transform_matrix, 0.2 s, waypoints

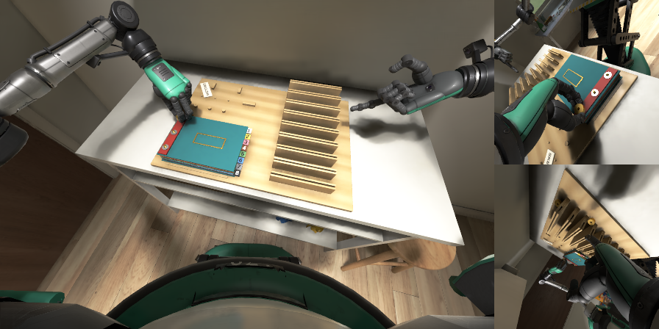R 498 -278 198, 19 95 26, 3 26 -97, 56, tips 17 21 106, 27 143 97, 6 40 64, -10 38 59, -21 38 54. L 506 208 69, -1 0 -100, 59 81 0, 17, tips 16 -29 124, 24 -61 125, 7 -63 125, -10 -43 56, -22 -41 51. Base. Head 1 52. Camera 131 2 446, 49 1 -87, 2 -100 0
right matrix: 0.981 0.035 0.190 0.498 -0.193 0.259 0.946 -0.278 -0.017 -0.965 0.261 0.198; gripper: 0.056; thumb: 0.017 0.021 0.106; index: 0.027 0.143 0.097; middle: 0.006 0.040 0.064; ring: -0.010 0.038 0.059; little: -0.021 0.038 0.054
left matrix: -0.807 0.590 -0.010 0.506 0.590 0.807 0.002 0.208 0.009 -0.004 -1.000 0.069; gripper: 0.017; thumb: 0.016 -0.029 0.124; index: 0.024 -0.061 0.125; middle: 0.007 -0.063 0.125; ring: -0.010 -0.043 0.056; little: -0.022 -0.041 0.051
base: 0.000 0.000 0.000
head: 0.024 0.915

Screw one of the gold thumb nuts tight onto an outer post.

right matrix: 0.981 0.034 0.191 0.499 -0.193 0.259 0.946 -0.278 -0.017 -0.965 0.261 0.198; middle: 0.005 0.040 0.065; ring: -0.010 0.038 0.060; little: -0.020 0.037 0.054
left matrix: -0.939 0.344 -0.011 0.506 0.344 0.939 0.004 0.208 0.012 0.000 -1.000 0.069; gripper: 0.019; thumb: 0.016 -0.028 0.124; index: 0.024 -0.062 0.125; middle: 0.007 -0.064 0.125; little: -0.021 -0.040 0.051
head: 0.025 0.914
